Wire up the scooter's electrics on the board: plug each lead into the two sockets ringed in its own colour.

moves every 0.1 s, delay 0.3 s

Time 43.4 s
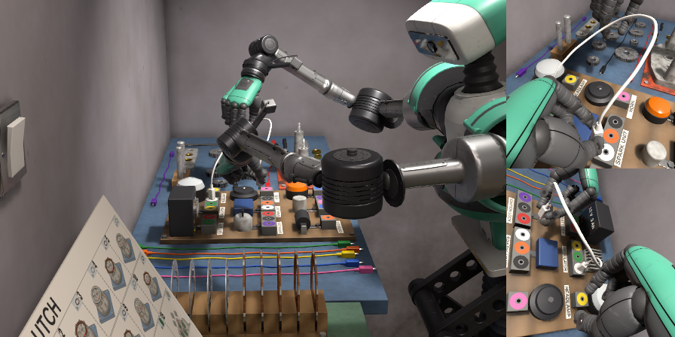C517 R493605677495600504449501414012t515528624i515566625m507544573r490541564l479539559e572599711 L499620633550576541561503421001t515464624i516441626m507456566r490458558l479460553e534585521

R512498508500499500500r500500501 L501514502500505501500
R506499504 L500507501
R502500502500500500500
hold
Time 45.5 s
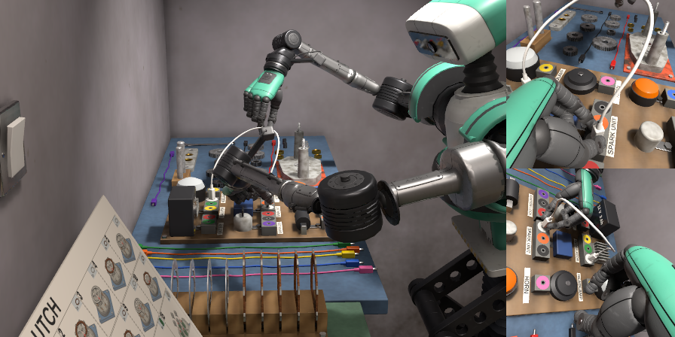C517 R503603684493600505449500414012t515528624i515566625m506544574r490540566l479539559e588593719 L502631635557573538550506414001t516464624i516442625m507455565r490458558l479459553e534597527

L500513499501504496500t502473488i505528486m500500499e501508509
L501513500500508498500t501473488l500500499
L501511501500510499500i505529486
L501512501499510500500
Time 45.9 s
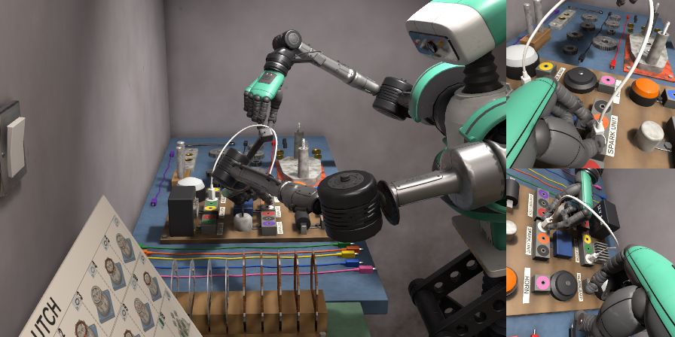C517 R504603684493600505449500414012t515528624i515566625m506544574r490540566l479539559e588594719 L502632635558571539550506414000t517463624i516443625m507455564r490457557l478459552e534598528

L501513501499510500500
L501514500498510500500
L502513500498507500500
L502512500498504500500
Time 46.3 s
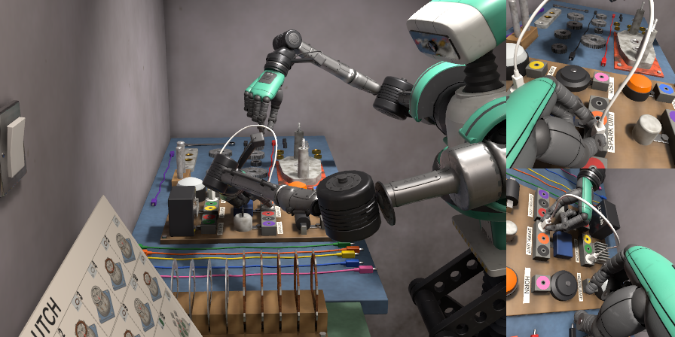C517 R504603684493600505449500414012t515528624i515566625m506544574r490540566l479539559e588593719 L502633635564570533540507409000t518463624i516443626m507455563r490457556l478459551e534599534

hold
Lt498474488r500499499
hold
L502510499499500500500t499485494i503517493
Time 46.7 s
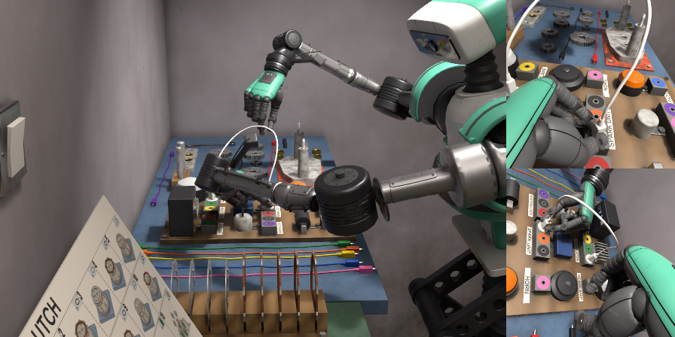C517 R504603684493600505449500414012t515528624i515566625m506544574r490540566l479539559e588593719 L502634635566570527531507405000t520462623i516442626m507455563r490457556l478459551e534599540

L501505500t499499500i500502500r500501500
L500502500500500500500t499501500i499499500
L500500500t499502500i499499500
R500499499 L498497498t499501500i499498500
R500498497 L492490496t500502500i500498500
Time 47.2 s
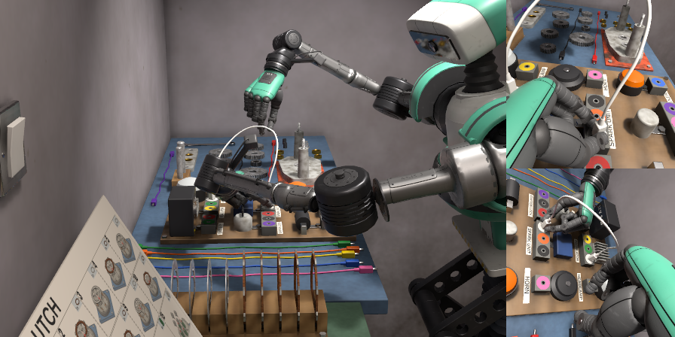C517 R504603683493600505449500414012t515528624i515566625m506544574r490540566l479539559e588593719 L502634635567570527531507405000t521462623i517441626m507455563r490457556l478459551e534600540

R500495494t500497500i500503500 L486482489499500501500t500502500i500498500
R499492490 L485477478498501504500t499501500m500500501r500500501l500500501
R499488484 L485474467497501508500t497501500m500499503r500501504l500500503e495481479
R498487477 L483471460497502510500t496502500i499499499m500501507l500501503e497477473
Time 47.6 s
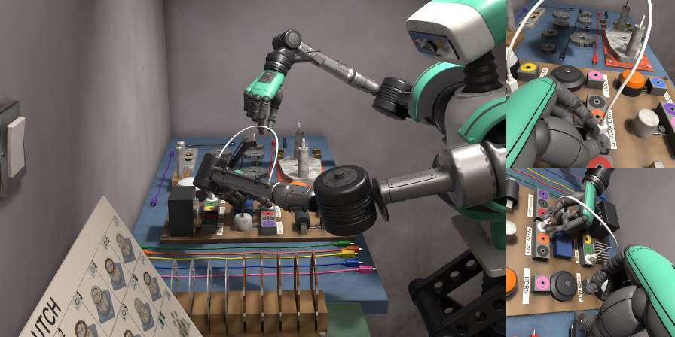C517 R503603683493600505449500414012t515528624i515566625m506544574r490540566l479539559e588593719 L500633635567570527531507405003t520465624i516439626m507455563r490458556l478459551e534599540

R498486472 L481469457496502512500m499501504r500502506l501502505
R497487471 L479470457496503513500t498502501m499501506r500501505l501501503
R497488471499501499500 L477471458495503514500m500501504r500501505l500499503
R497489471498502497500 L474473458495503515500t499500500m500501504r500500502l500500502
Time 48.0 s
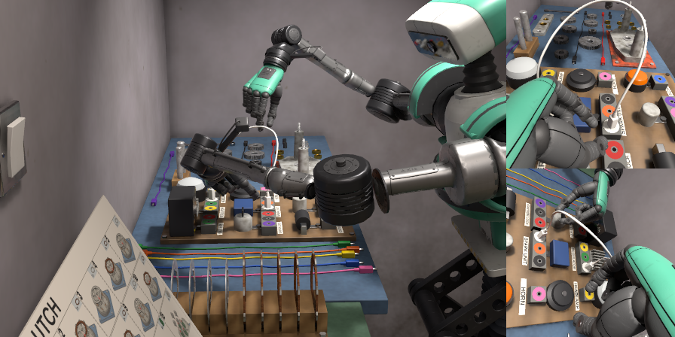C517 R503599677493600505449500414016t515525624i515568625m506544574r490540566l479539559e583595717 L494623623560576524529507405006t518467624i516437626m507455567r490458559l478459553e532592534

R497489471497504496500 L473475461495503517500t499500500m500500502r500500502
R497490471497504495500 L471480464495503518500i500501500m500500502e502479493
R496491470497504495500 L472486469495503518500l501500501e502481496
R496492470497504496500 L471491474495503519500
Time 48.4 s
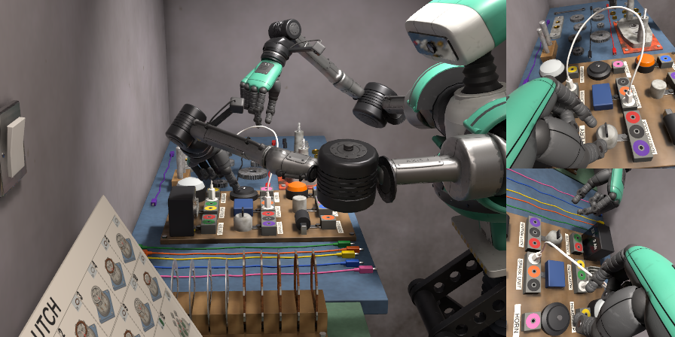C517 R502594666494600504447500415016t515525624i515568625m506544574r490540566l479539559e574596713 L484612606545588517525506403007t516469625i515437625m507457573r490460565l478460557e533583526

R497492470497504496500 L472496480495503519500
R497494470497505496500 L473501485495503519500l500501501
R496494470496505496500 L474504489495503519500
R496495470496504496500 L475508493496503519500
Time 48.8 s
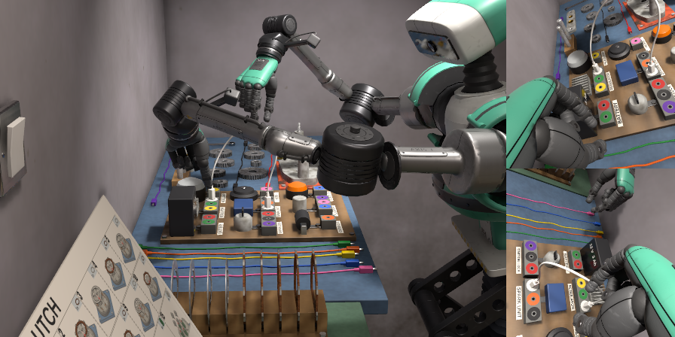C517 R500590654501600500443501418016t515525624i515568625m506544574r490540566l479539559e565596708 L471606593522597510519505402007t515469624i515437625m507457574r490460566l479460559e533576524

R497496470496504496500 L477510496497503519500
R497497469496504495500 L478514499497503520500
R497499469496505495500 L480516501497503520500
R497501469496505496500 L481518504497503519500e501507492
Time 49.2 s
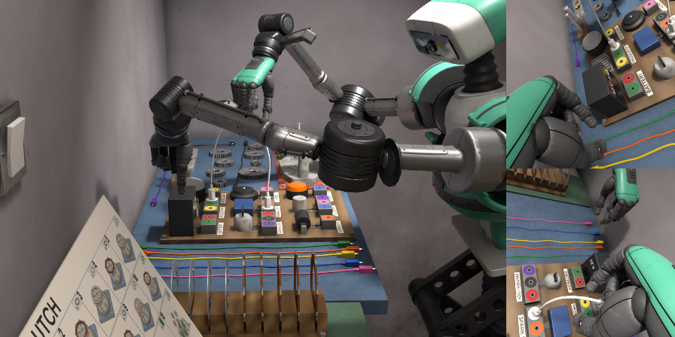C517 R499588641507600495438500422016t515525624i515568625m506544574r490540566l479539559e557596702 L459607588496600503514503401007t515469624i515438625m507457574r490460566l478461560e534575524

R497503470496505496500 L483519505497502519500
R496506471495505495500 L485520506498503520500
R496510472494506495500 L487520506498503520500
R497516474494506495500 L489520505498503520500
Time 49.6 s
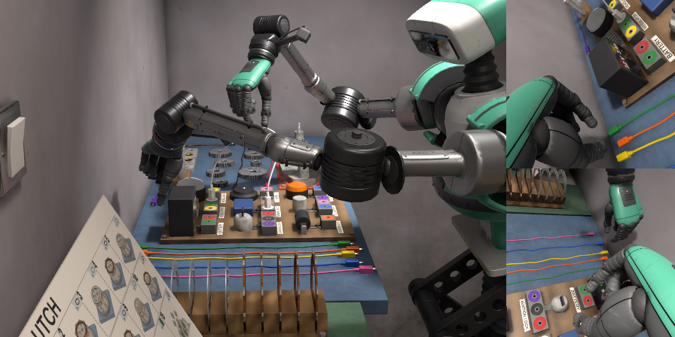C517 R498587629513599489433501426016t515525624i515568625m506544574r490540566l479539559e551596695 L450613588470595500509502400007t515469624i515438625m507457574r490460566l478461560e534578521

R498519479494506495500e501510497 L492519506499503519500
R499521485495506495500 L494517505499503517500
R499521490495505496500 L497514504499502515500
R500519494496504497500 L499510502499502513500
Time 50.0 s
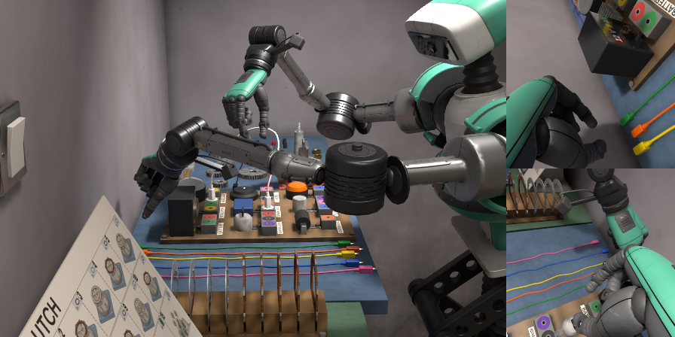C517 R496591617518596481427500432016t515525624i515568625m506544574r490540566l479539559e548599691 L443621590445584498505501400007t515469624i515438625m507457574r490460566l478461560e535583517

R500515497497503498500 L500508501500502510500
R500510499 L500505500500501507500
R500506500499501499500 L501503500500501504500
L501501500
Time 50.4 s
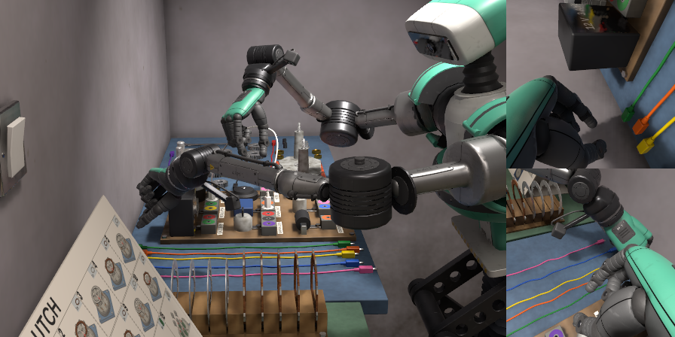C517 R496599612523594473423501437016t515525624i515568625m506544574r490540566l479539559e550603691 L441626592429570499501500400007t515469624i515438625m507457574r490460566l478461560e536587513

hold
hold
hold
L504506500
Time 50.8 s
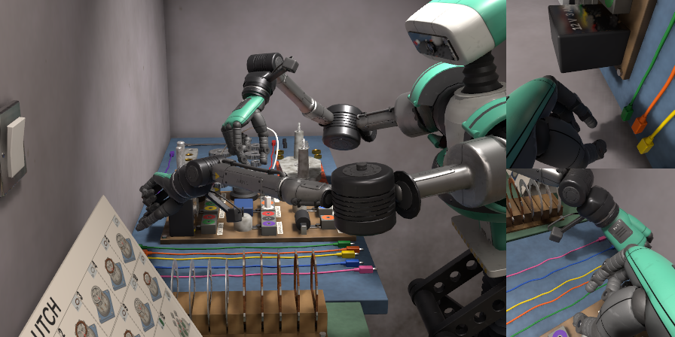C517 R496602611523593471421501438016t515525624i515568625m506544574r490540566l479539559e551605691 L441628592424565501499500400007t515469624i515438625m507457574r490460566l478461560e537588511

L509513501e502501495
R500500500 L513522501e503504494
L513526501500500501500e504507494
L511527501
L507524500
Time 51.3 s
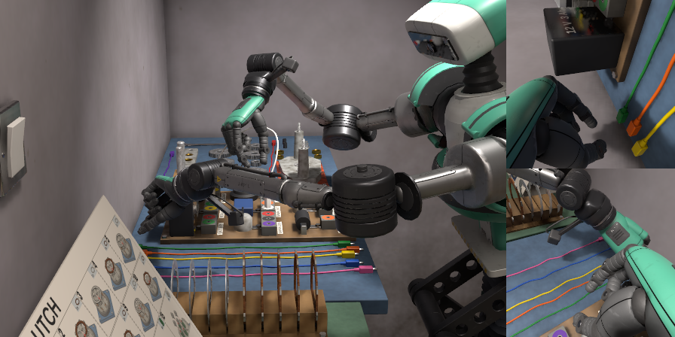C517 R496602612523593471421501438016t515525624i515568625m506544574r490540566l479539559e551605691 L442629592424565501500500400007t515469624i515438625m507457574r490460566l478461560e537589511

L503516500
L501511500
hold
hold
